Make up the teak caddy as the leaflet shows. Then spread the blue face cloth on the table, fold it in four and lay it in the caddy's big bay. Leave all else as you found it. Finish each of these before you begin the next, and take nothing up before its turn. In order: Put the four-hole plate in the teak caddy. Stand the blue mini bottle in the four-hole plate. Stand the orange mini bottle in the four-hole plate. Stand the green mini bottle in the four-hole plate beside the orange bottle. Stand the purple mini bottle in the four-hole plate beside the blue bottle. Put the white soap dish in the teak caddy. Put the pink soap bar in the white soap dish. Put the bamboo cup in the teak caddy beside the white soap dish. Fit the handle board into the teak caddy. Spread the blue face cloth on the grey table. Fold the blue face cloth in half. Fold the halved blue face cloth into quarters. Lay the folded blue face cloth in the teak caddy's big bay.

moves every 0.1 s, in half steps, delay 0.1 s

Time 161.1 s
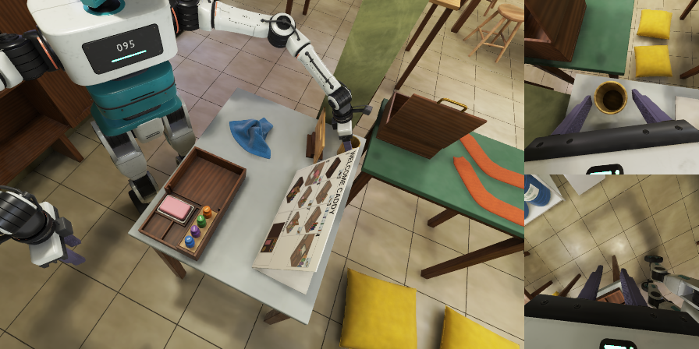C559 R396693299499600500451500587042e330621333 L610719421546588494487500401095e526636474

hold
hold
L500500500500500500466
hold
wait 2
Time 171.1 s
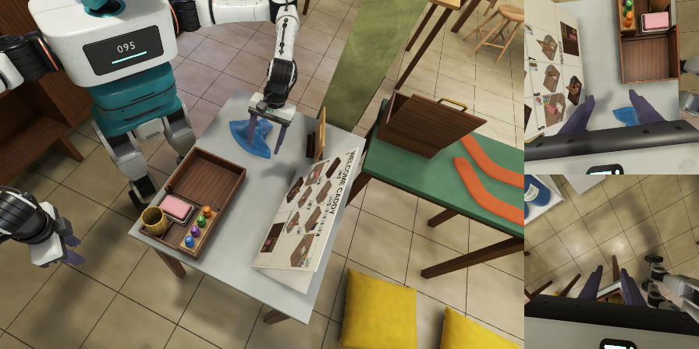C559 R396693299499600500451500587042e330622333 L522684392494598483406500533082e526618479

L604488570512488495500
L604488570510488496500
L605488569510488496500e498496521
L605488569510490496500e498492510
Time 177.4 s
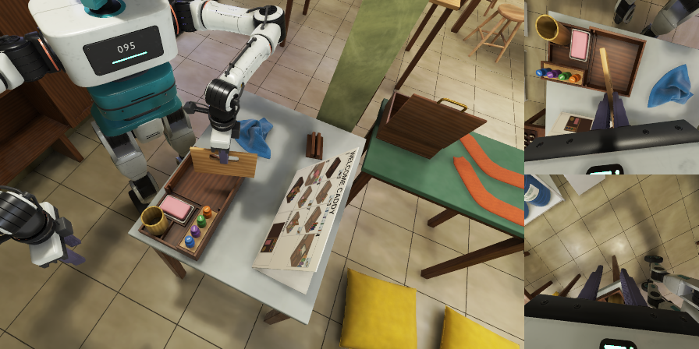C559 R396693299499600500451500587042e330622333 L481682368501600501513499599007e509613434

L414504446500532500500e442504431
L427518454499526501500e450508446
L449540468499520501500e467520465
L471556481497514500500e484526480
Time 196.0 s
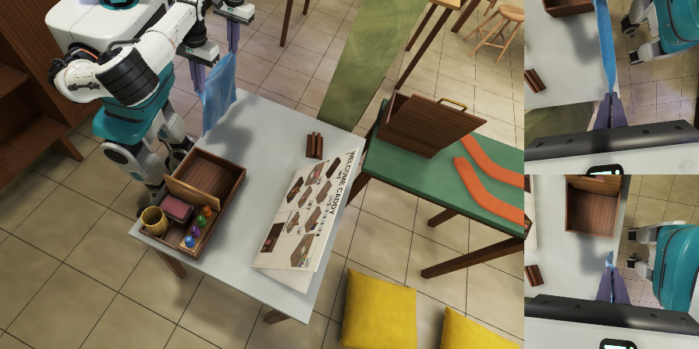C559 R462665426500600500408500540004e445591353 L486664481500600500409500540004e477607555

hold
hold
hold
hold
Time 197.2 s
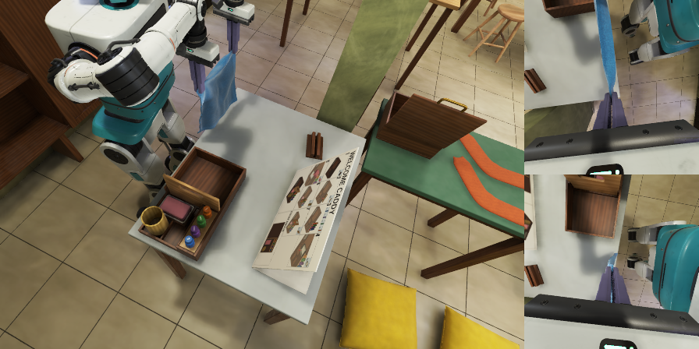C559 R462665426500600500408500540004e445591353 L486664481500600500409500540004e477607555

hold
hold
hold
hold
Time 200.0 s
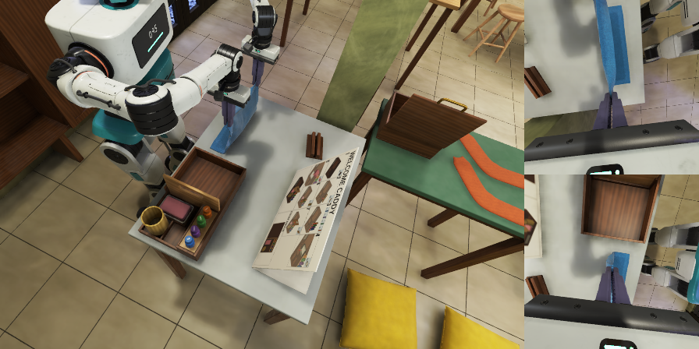C559 R489694415500600500409500540004e453611350 L513694469499600500409499540004e490619540

R547554480e514526509 L546554479
R547554480 L547556480
R546554479 L547556480
R547554478 L549554479
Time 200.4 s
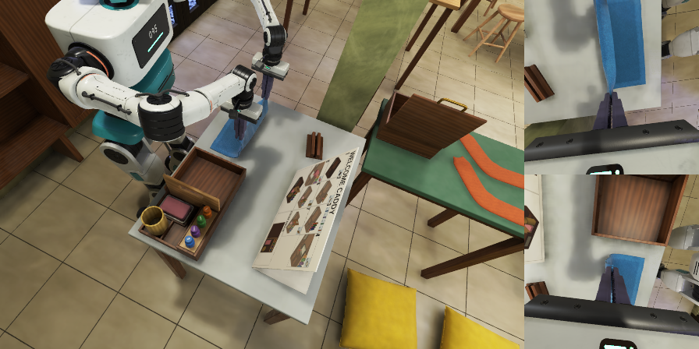C559 R499706410500600500409500540004e456618352 L523707465499600500409499540004e494625532

R549554479 L547552478
R549554479 L547554478
R549554479 L549554479
R549552479 L549552479
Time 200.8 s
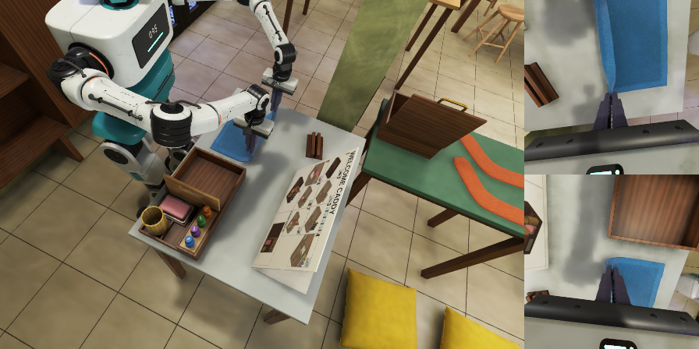C559 R510719405500600500409500540004e460627356 L534719460499600500409499540004e497633522

R549548479 L550548478e506528445
R546544479 L549544479
R537532484 L539532483
R526520490 L524520488
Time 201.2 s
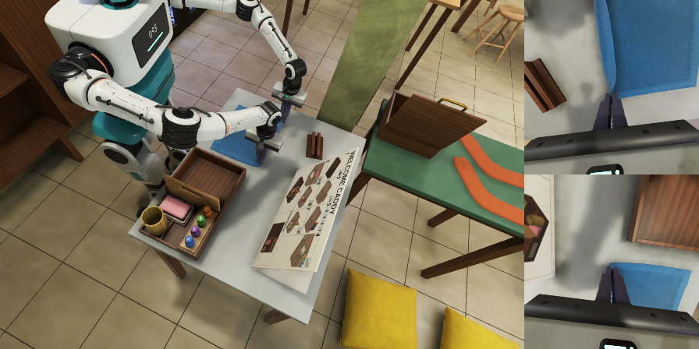C559 R520728401500600500409500540004e462635361 L544728455499600500409499540004e497640510

R514508495 L513506493
hold
L500500500
hold
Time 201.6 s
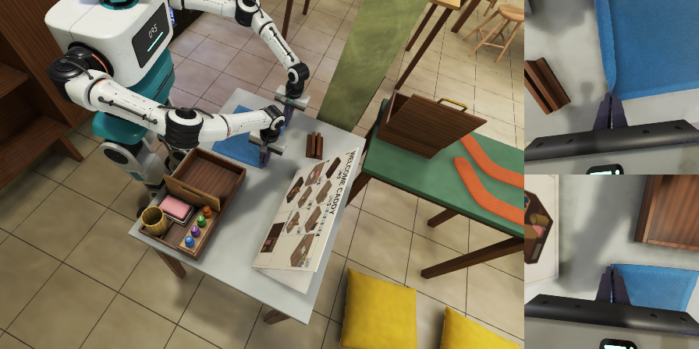C559 R522729400500600500409500540004e463636362 L546729454500600500409500540004e497641508

R501500499500500500540 L501500501500500500540
R500500500500500500540 L500500500500500500540
R500500500500500500540 L500500500500500500540
R500500500500500500540 L500500500500500500540
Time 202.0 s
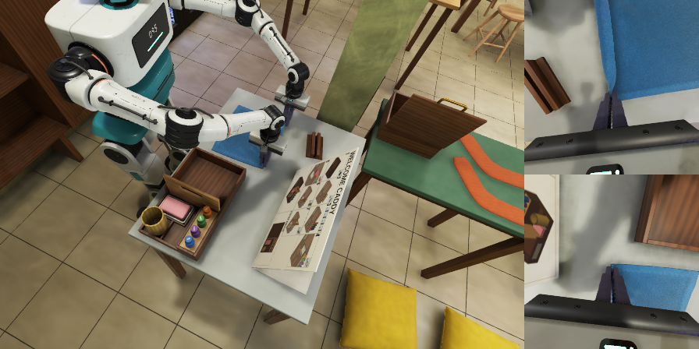C559 R522729400500600500408500540018e463636362 L546729454500600500408500540011e497641508

R500500500500500500540 L500500500500500500540
R500500500500500500521 L500500500500500500528
hold
hold
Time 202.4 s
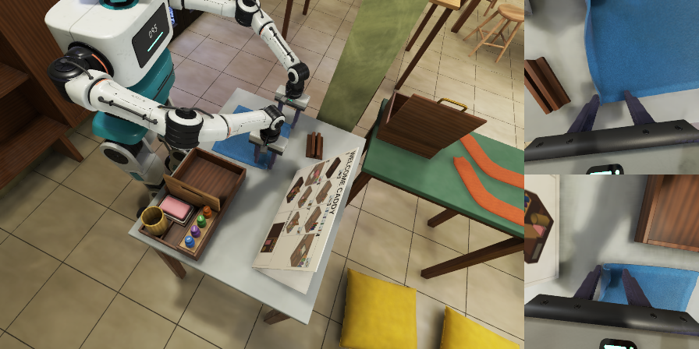C559 R522729400500600500408500540060e463636362 L546729454500600500408500540060e497641508

R500498500 L500496500
R500482500 L500482500
R499462501 L499464501
R491444503 L493444504
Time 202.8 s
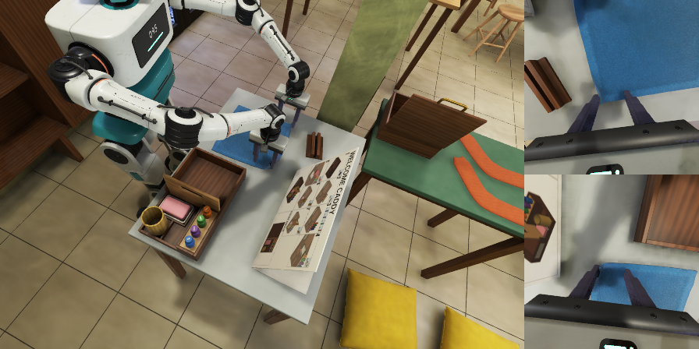C559 R522725400500600500408500540060e462633361 L546725455500600500408500540060e497639509

R483436508 L483436508
R467448514 L467448514e500460544
R447470522 L445470524
R425494531499500499500 L425494534500500500500
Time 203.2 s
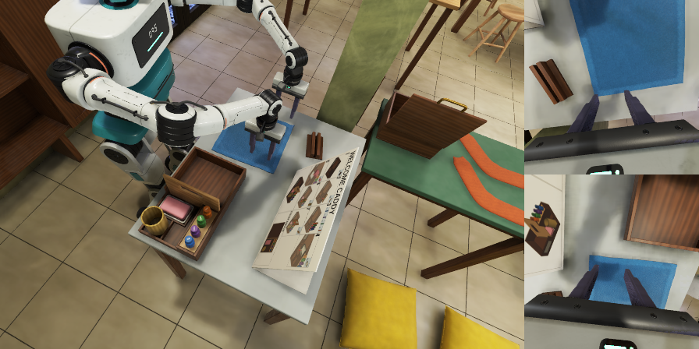C559 R514714403501600500408501540060e460626356 L538714458501600500408501540060e497631519

R408512539e487480480 L408512542499500499500
R398520543 L399522545e477490581
R397522544500502500500 L398522546500502500500
R399522542499500499500 L399522545500502500500
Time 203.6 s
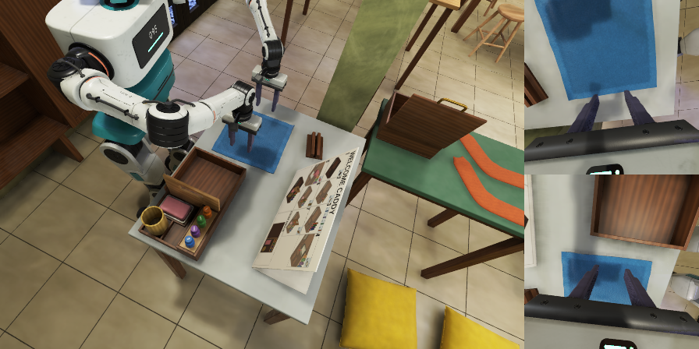C559 R493718413503600499409503540060e457622352 L517718468503600499408503540060e492629537

R404522540 L404522540
R417518537500500500500 L417520537500500500500
R432516530e511500517 L432514530
R451512521 L451510521
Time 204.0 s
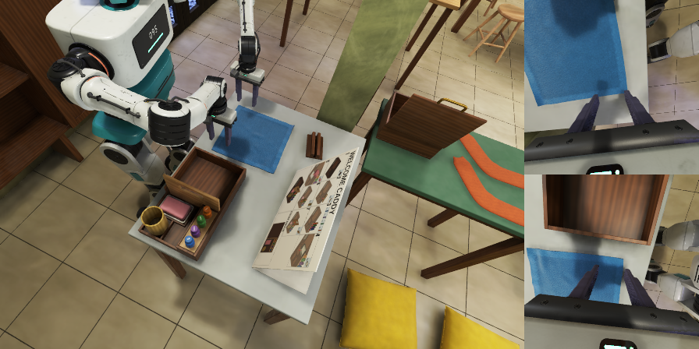C559 R474722420504600498409504540060e459622355 L499722476504600498409504540060e487630547

R468508513 L468508513
R484504507 L484506507
hold
hold
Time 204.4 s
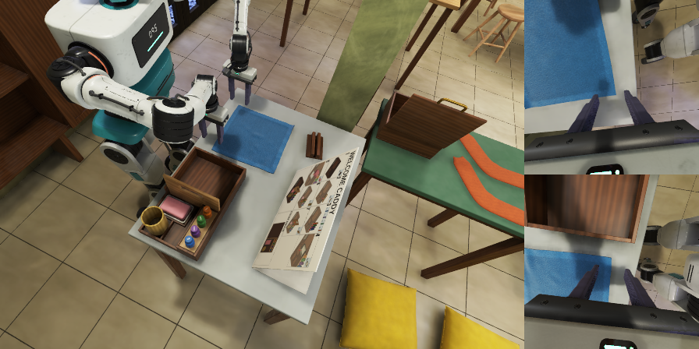C559 R470723422503600498409504540060e460623356 L494723478503600499409504540060e486631549

hold
hold
R512512489500496500490 L502514493500494500490
R522524480500492500500 L502530487500490500500
R520534481500492500500 L502536490
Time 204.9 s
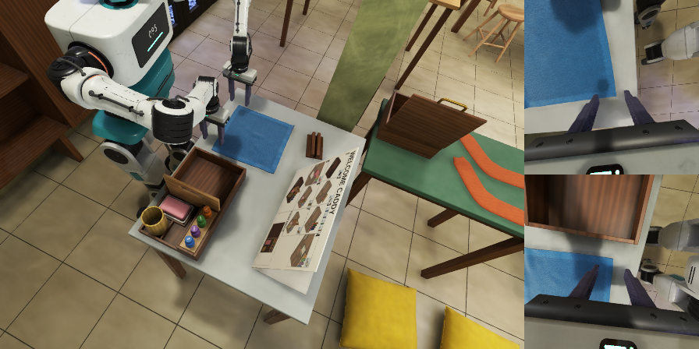C559 R472726420503600499407503537060e459624355 L495726476503600499407503537057e487633547

R510538490 L502534496500498500500
R504532496 L500528500500498500500
R501524499 L500520500
L500512500
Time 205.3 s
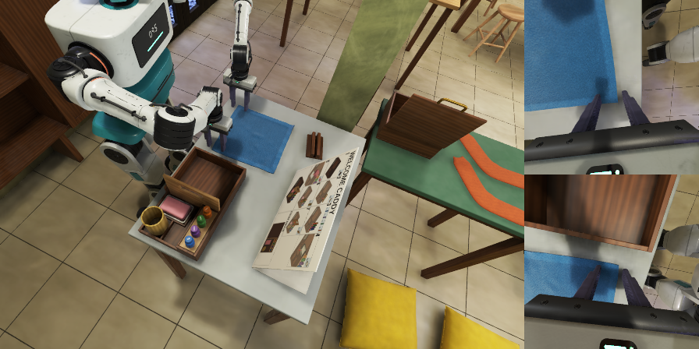C559 R474733419503600499407503536050e460629355 L495733476503600499407503535050e488636546

hold
R499502501
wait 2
R500502500500500500460 L500500500500500500460
R500502500501500501460 L500500500500500500460
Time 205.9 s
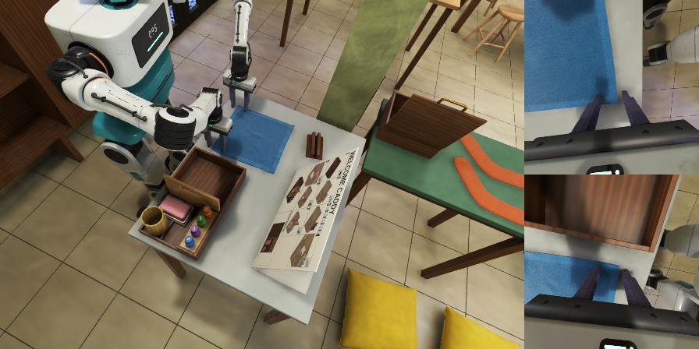C559 R474733419504600498407504536050e460629355 L495733476503600499407504535050e488636546

R500502500501498501460 L500502500500500500460
R500502500500500500460 L500502500500500500460
R497502500500500500490
R497502500500500503495
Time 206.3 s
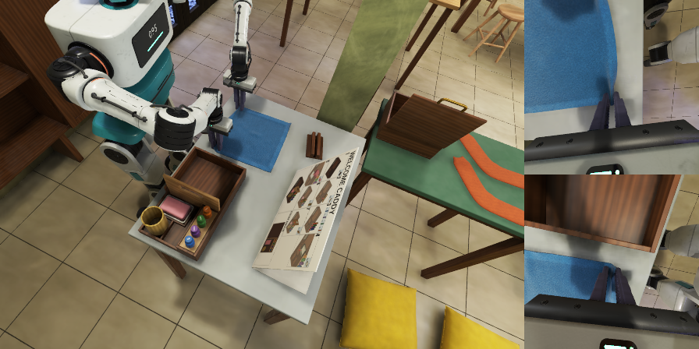C559 R474733419504600499407504536008e460629355 L495733475504600499407504535011e488636546

hold
hold
R500502500500500500500
hold
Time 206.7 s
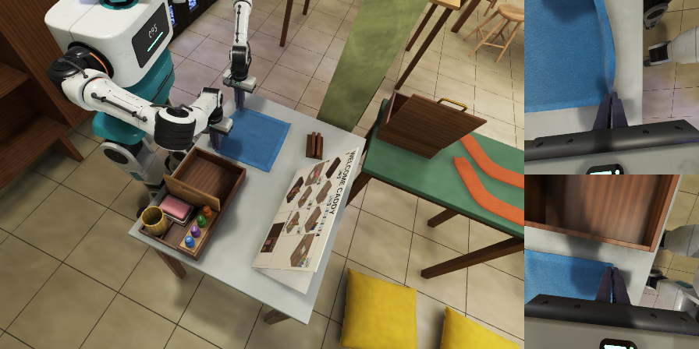C559 R474733419503600499407504536005e460629355 L495733475504600499407504535004e488636546

hold
hold
R503482497 L504482499
R510460496 L511460498e501472501
R523442492e490460490 L523442492
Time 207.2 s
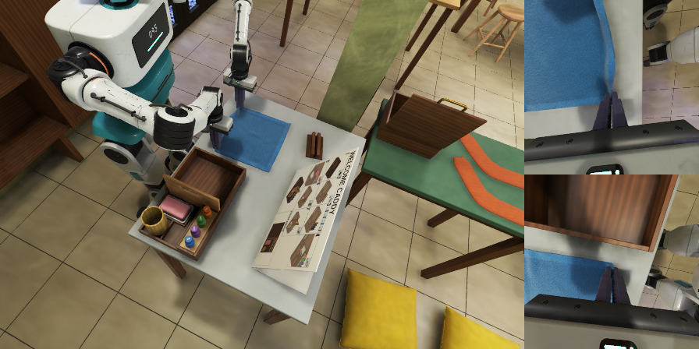C559 R475728418503600499407504536005e459626354 L496729475504600499407504535004e488634546

R532436487 L533434488
R544436483 L544436483
R552444479 L552444479
R559452478 L557452477
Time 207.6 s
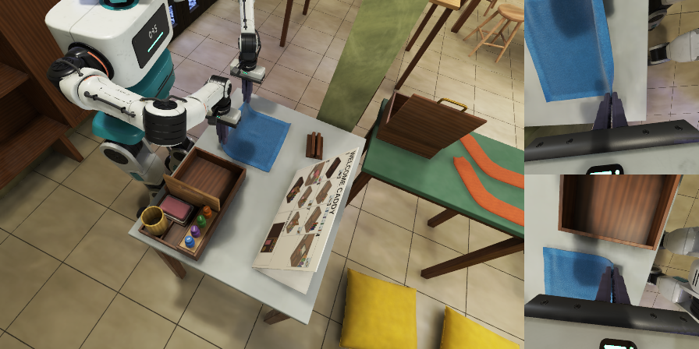C559 R484715415503600499407503536005e456619351 L505715472503600499407504535004e489627544

R563460477 L563462477
R569476474 L569478474500500500500
R573494473 L573494473
R572516474 L572516474e519510453
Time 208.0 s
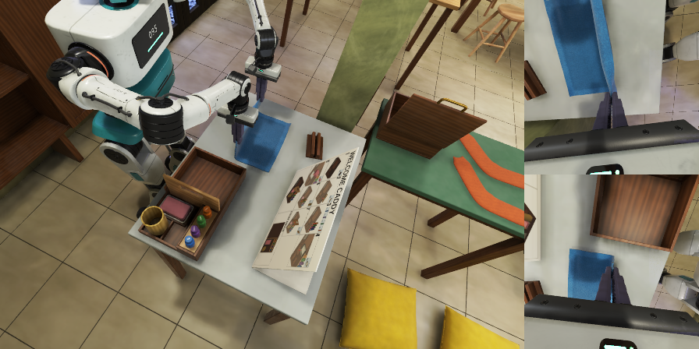C559 R497709410503600499407503536005e456618351 L518709467503600499406503535004e492626538

R569532474 L569532474e517516451
R562544475 L563544477e516526450
R556552478 L557552479e513530452
R549558482 L547558483
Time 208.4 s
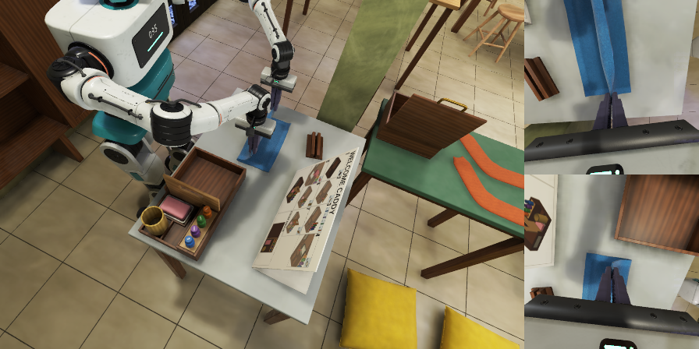C559 R512717404502600499407503536005e459624355 L533717461502600499406503535004e496630527

R539558486 L539560486
R524550491 L524552491
R513536496 L513536496
R504518499 L504518499
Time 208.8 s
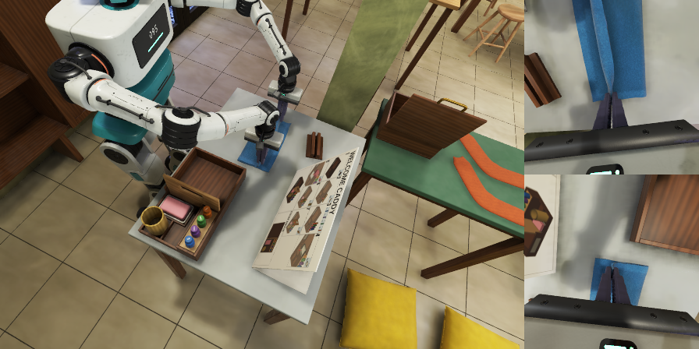C559 R519728402503600499407503536005e462633359 L540728459503600499407503535004e497637518

hold
L500502500
R500500500
R500500500500500500540 L500500500500500500540
R500500500500500500540 L500500500500500500540
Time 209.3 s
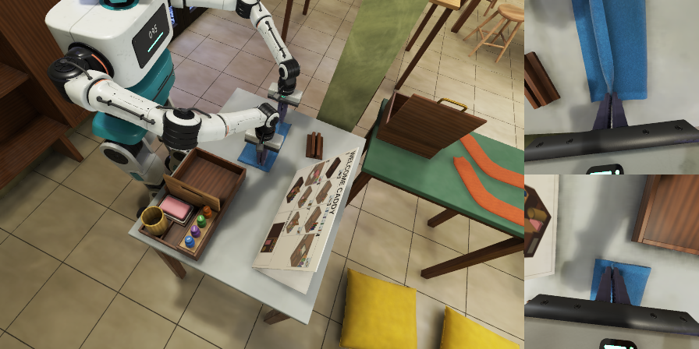C559 R519730402503600499407504536005e462634360 L540730458503600499407504535004e497639518

R500500500500500500540 L500500500500500500540
R500500500500500500540 L500500500500500500540
R500500500500500500531 L500500500500500500540
L500500500500500500535
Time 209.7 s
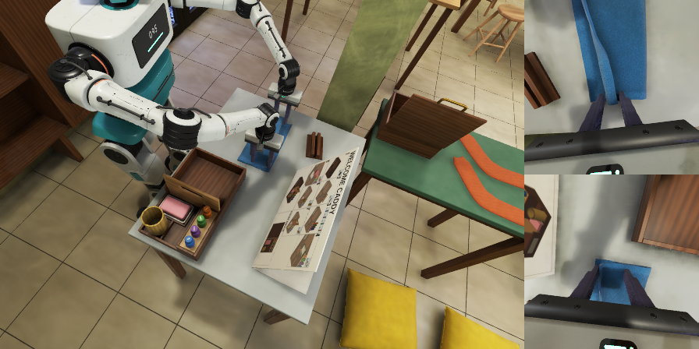C559 R519730402503600499407504536070e462634360 L540730458503600499407504535044e497639518

hold
hold
hold
hold
R500498500 L500496500
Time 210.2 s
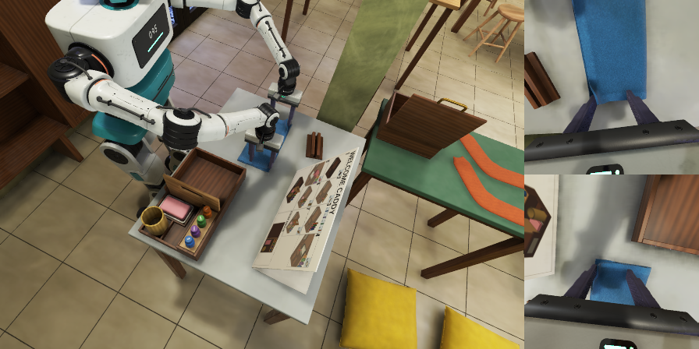C559 R519730402503600499407504536070e462634360 L540730458503600499407504535070e497639518

R500484500 L500480500
R500464500 L500466500500496500500
R497444494500502500500 L500470500500476503500
R492430486501506501500e489454480 L497480500500454506500e502486496
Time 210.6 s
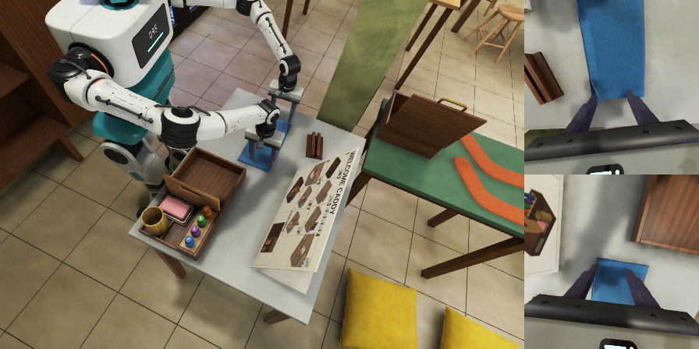C559 R519722401503600498407504536070e461630358 L540724459503600499404503528070e497636519

R483428467501510501500 L497486500501438507500e500484492
R472436447500512503500 L496488501501430507500
R463450428500514503500 L492490500501428507500
R455460413501514504500 L492490500500428506500
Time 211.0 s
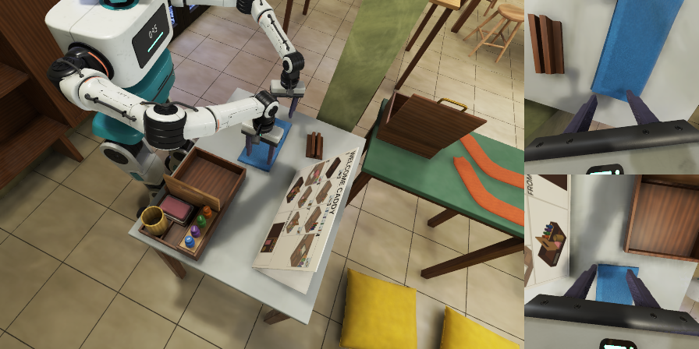C559 R513708390502600499410503544070e454621347 L539722459498600499403498477070e497634517

R454466409503514503500 L492494500497428506500
R455470413501514501500 L489496500497428506500
R462476426500512503500 L489498500497430506500
R470480441500508503500 L489500500496434504500e498494518
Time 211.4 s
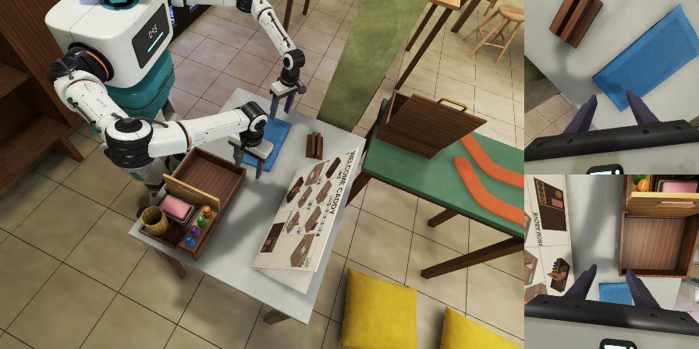C559 R504701371501600500415501553070e440618333 L537720458495600495429494430070e497635520

R479486460500504503500 L492504500496446504500e497488517
R487490474 L493502498497458503500
R493496487 L493502498497466503500
L493504501499472501500
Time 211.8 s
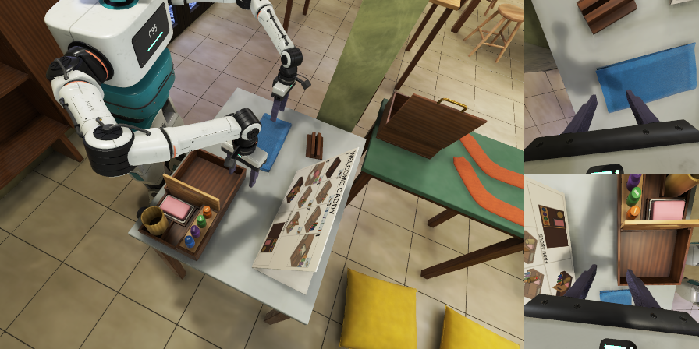C559 R500699365500600500416500555070e435617330 L535721458496600491458490410070e496633523

L496502501499484501500
hold
hold
L501500499500500500500
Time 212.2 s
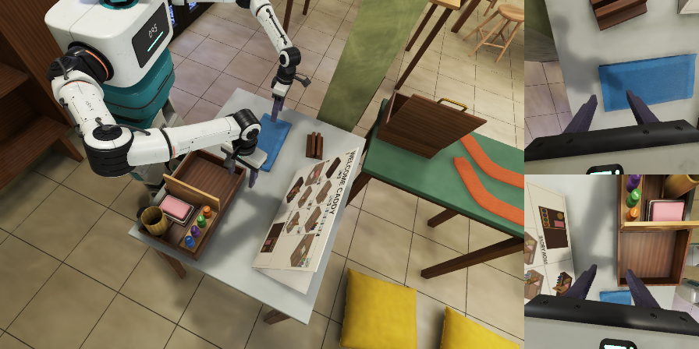C559 R500699365500600500416500555070e436617330 L534721458496599490465489407070e496633524

hold
hold
hold
L501518499500502500488
L504536496
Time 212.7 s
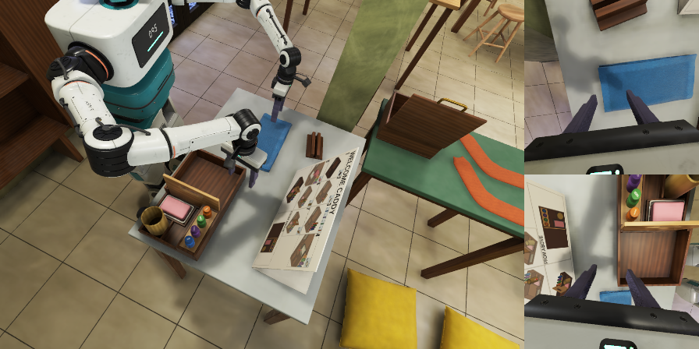C559 R500699365500600500416500555070e436617330 L535721458496599490465489407070e496633524

L504542496
L501538499
L500532500
L500522500
